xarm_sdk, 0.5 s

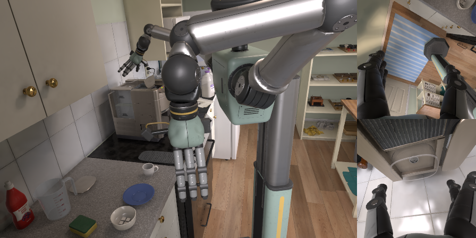R 583 -715 440, 52 -24 -82, 51 86 7, 126, tips 0 -76 144, 23 102 130, 0 74 146, -23 103 129. L 321 465 441, 0 0 -100, 0 -100 0, 126, tips 0 76 145, 23 -74 147, 0 -74 147, -23 -74 147. Base. Camera 352 936 790, -3 -91 -41, -99 7 -9
right.set_servo_cartesian([583.5, -715.1, 440.1, 175.1, 35.0, 146.7])
right.set_gripper_position(850)
right.move_thumb(0.0, -76.3, 144.5)
right.move_index(23.0, 102.2, 129.6)
right.move_middle(0.0, 74.3, 146.2)
right.move_ring(-23.0, 102.7, 129.0)
left.set_servo_cartesian([320.7, 464.5, 441.1, -179.9, 0.2, 0.0])
left.set_gripper_position(850)
left.move_thumb(0.0, 75.7, 144.9)
left.move_index(23.0, -74.1, 146.5)
left.move_middle(0.0, -74.1, 146.5)
left.move_ring(-23.0, -74.1, 146.5)
base.move(0.0, 0.0, 0.0)

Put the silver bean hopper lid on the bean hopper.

right.set_servo_cartesian([612.5, -615.7, 453.0, 175.1, 34.9, 146.8])
right.move_thumb(0.0, -74.3, 144.5)
right.move_index(23.0, 103.1, 129.4)
right.move_middle(0.0, 74.2, 146.3)
right.move_ring(-23.0, 101.8, 129.6)
left.set_servo_cartesian([320.8, 465.2, 440.9, -179.9, 0.2, 0.0])
base.move(-0.1, 0.0, 0.0)
